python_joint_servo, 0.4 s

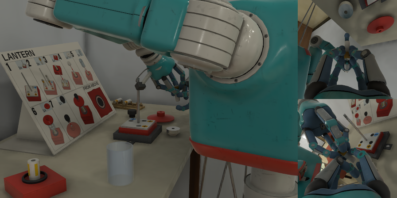R joints -1 1 7 135 78 -89 133, 330 -113 127, 26 95 -18, -6 -17 -98, 6, tips 0 23 85, 11 0 125, 0 43 123, -10 0 124. L joints 100 33 -89 107 -66 32 112, 334 -106 148, -18 -65 -74, 81 32 -49, 16, tips 0 14 123, 15 0 123, 0 -15 123, -15 0 124. Torso joints 390. Base. Camera -192 752 357, 57 -78 -24, -81 -59 0
right.servo_j([-0.011, 0.024, 0.115, 2.354, 1.360, -1.556, 2.330])
right.gripper.move(0.006)
right.move_thumb(0.000, 0.023, 0.085)
right.move_index(0.011, 0.000, 0.125)
right.move_middle(0.000, 0.043, 0.123)
right.move_ring(-0.010, 0.000, 0.124)
left.servo_j([1.754, 0.569, -1.559, 1.871, -1.155, 0.566, 1.960])
left.gripper.move(0.016)
left.move_thumb(0.000, 0.014, 0.123)
left.move_index(0.015, 0.000, 0.123)
left.move_middle(0.000, -0.015, 0.123)
left.move_ring(-0.015, 0.000, 0.124)
torso.move(0.390)
base.move(0.000, 0.000, 0.000)

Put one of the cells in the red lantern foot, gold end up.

right.move_thumb(0.000, 0.023, 0.084)
right.move_index(-0.003, 0.000, 0.117)
right.move_ring(0.004, 0.000, 0.116)
left.servo_j([1.755, 0.569, -1.559, 1.871, -1.155, 0.566, 1.961])
left.gripper.move(0.000)
left.move_thumb(0.000, 0.009, 0.121)
left.move_index(0.008, 0.000, 0.120)
left.move_middle(0.000, -0.008, 0.121)
left.move_ring(-0.007, 0.000, 0.121)
